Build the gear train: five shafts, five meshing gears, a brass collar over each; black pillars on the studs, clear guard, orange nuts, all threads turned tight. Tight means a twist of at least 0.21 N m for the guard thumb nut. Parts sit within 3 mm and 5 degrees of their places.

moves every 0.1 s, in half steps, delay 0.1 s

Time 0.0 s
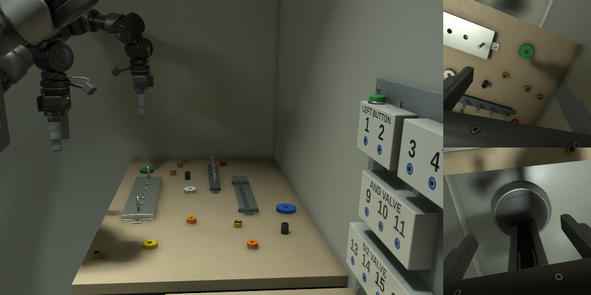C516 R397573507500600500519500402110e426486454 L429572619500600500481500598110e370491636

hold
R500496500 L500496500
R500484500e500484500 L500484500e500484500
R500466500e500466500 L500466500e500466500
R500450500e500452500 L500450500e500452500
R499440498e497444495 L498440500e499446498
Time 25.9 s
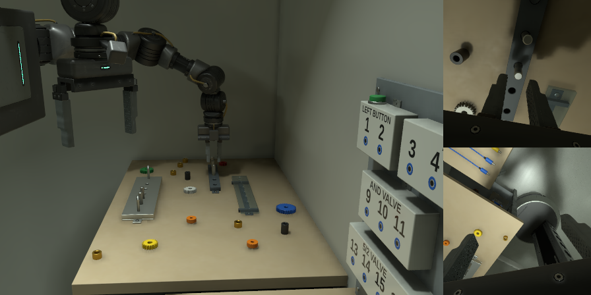C516 R449547417500600500436500423110e423460363 L493616608500600500600500505027e439516608

L501510504
L499520506
L499530506
L499536504
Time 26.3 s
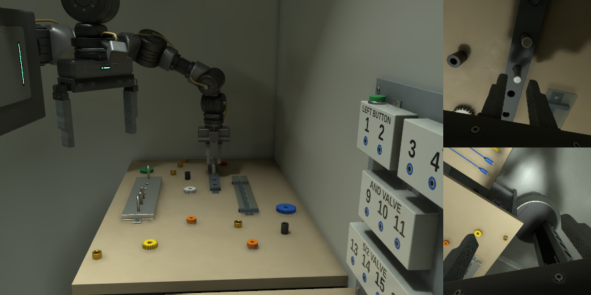C516 R449547417500600500436500423110e423460363 L493618609500600500600500505027e439517607

L500528502
L500516500
hold
hold
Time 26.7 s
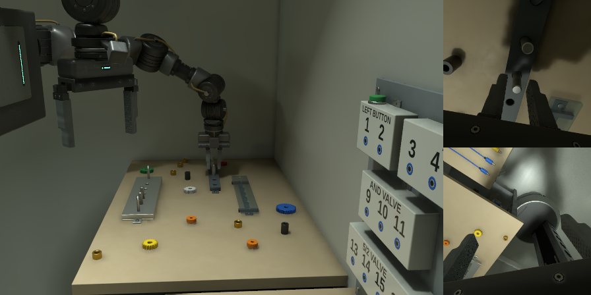C516 R449547417500600500436499423110e423460363 L493623609500600500600500505027e440520606

hold
L500500500500500500473
hold
hold
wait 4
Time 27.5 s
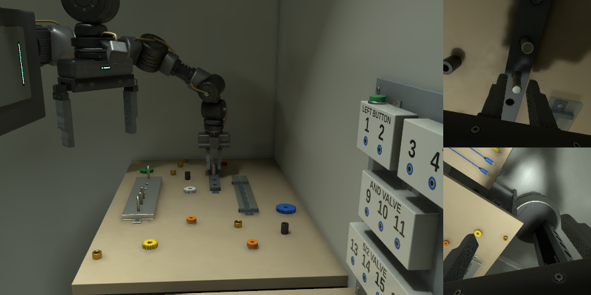C516 R449547417500600500436500423110e423460363 L493623609500600500600500505027e440521606

hold
hold
hold
L500492500
L500476500
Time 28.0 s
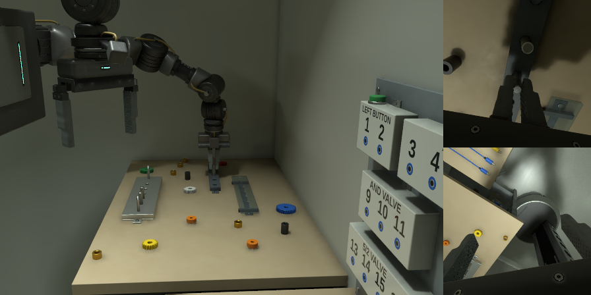C516 R449547417500600500436500423110e423460363 L493623609500600500600500505011e440521606

L488458491
L470444474e473452534
L445450455
L427468438
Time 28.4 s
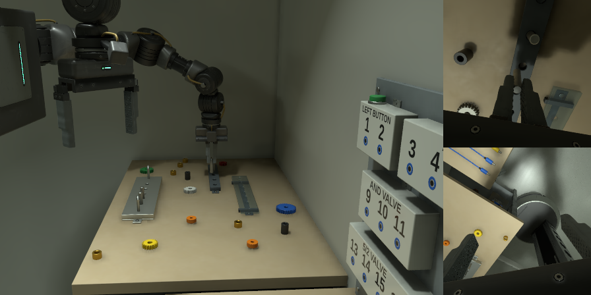C516 R449547417499600500436499423110e423460363 L490615606500600500600500505011e437516609

L417488429
L414494424
L414496424
L414496424
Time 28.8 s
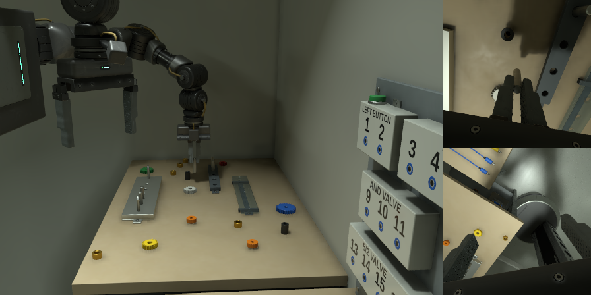C516 R449547417500600500436499423110e423460363 L475612593501600500600499505011e429512617

Re500500500 L412496424e487498511
L410496425e493496504
L412496424
L412496424
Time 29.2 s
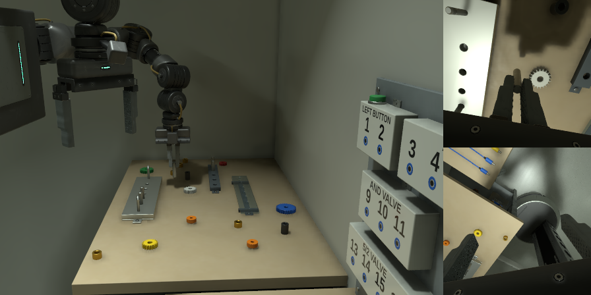C516 R449547417500600500436499423110e423460363 L458611579501600500600499505011e426511620

L414496424
L416498427
L429506438
L453518459
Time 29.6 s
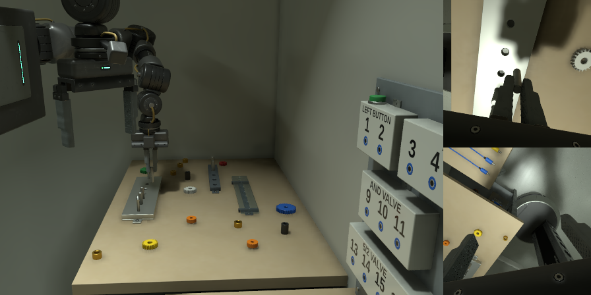C516 R449547417500600500436499423110e423460363 L442611564501600500600499505011e429513617

L476522479
hold
hold
hold
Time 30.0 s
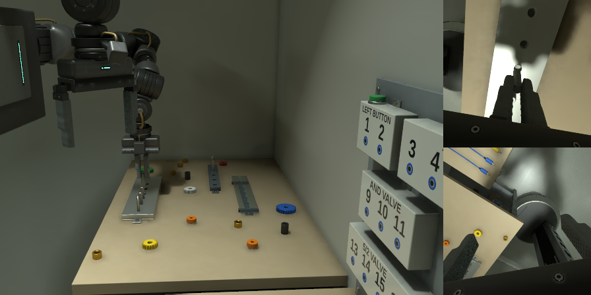C516 R449547417500600500436499423110e423460363 L438614560500600500600500505011e433516614

hold
L502514499
L503526497
L502532499e509514488
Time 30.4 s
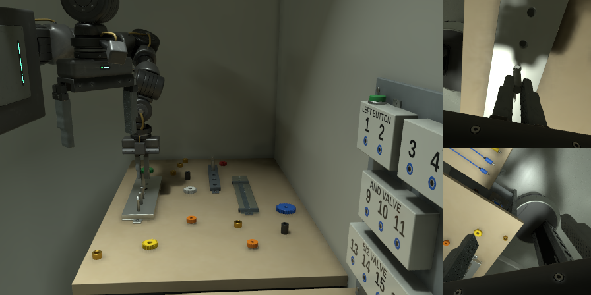C516 R449547417500600500436500423110e423460363 L438615560500600500600500505011e433517614

L500526498e506514493
L500524500e503512495
L500524500e501516496
L500516500e500510498
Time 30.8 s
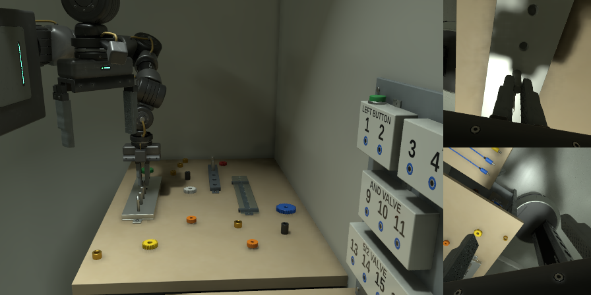C516 R449547417500600500436499423110e423460363 L438621560500600500600500505011e434520612

hold
L500502500
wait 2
L500502500500500500510
hold
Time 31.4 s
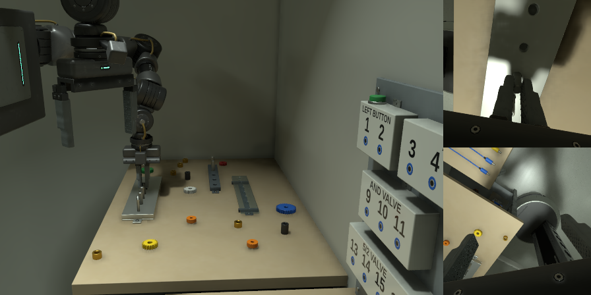C516 R449547417500600500436500423110e423460363 L438622560500600500600500505011e434521612

hold
hold
L500490500
L500472500
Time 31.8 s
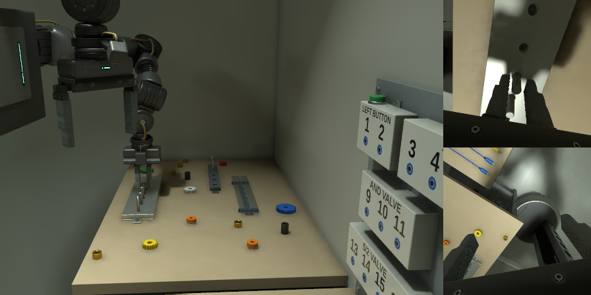C516 R449547417500600500436499423110e423460363 L438622560500600500600500505021e434521612

L511456513
L534450538
L556458562500500500506
L572476581
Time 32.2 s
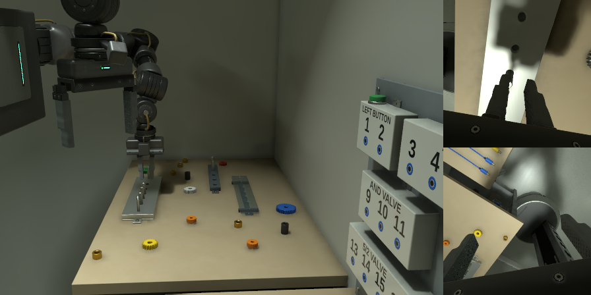C516 R449547417500600500436500423110e423460363 L442615564500600500600500505021e431516615

L580492589
L584500592e475488518
L584500592e487488509
L582500589
